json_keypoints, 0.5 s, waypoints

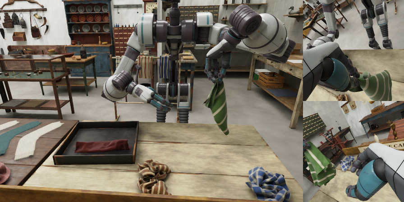R 604 -23 1041, -21 84 -51, 97 26 2, 40, tips 21 28 153, 30 88 155, 6 89 155. L 622 193 1172, 13 1 -99, 73 67 10, 0, tips 21 -45 154, 32 -62 155, 5 -59 153. Base. Camera 1499 11 1402, -93 -11 -36, -11 99 -2
{"right": {"points": [629.4, -123.2, 1101.9, 575.0, -30.6, 1040.4, 633.1, -15.1, 1041.7], "thumb": [21.0, 27.9, 153.4], "index": [30.1, 88.3, 154.8], "middle": [6.2, 88.6, 154.8]}, "left": {"points": [606.8, 191.9, 1290.5, 629.7, 199.9, 1172.6, 615.0, 186.4, 1170.5], "thumb": [21.2, -45.4, 154.2], "index": [31.6, -62.4, 154.9], "middle": [5.4, -58.9, 152.8]}, "base": [0.0, 0.0, 0.000]}

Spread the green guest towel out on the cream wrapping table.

{"right": {"points": [630.9, -126.7, 1096.6, 574.5, -32.5, 1039.4, 632.5, -17.0, 1039.3], "thumb": [21.0, 28.0, 153.4], "index": [29.4, 87.4, 154.8]}, "left": {"points": [600.2, 190.2, 1284.3, 629.6, 195.5, 1167.6, 612.5, 185.6, 1164.6], "thumb": [24.5, -74.2, 143.3], "index": [28.4, -44.2, 147.2], "middle": [6.2, -55.1, 150.4]}, "base": [-0.1, -0.1, 0.000]}
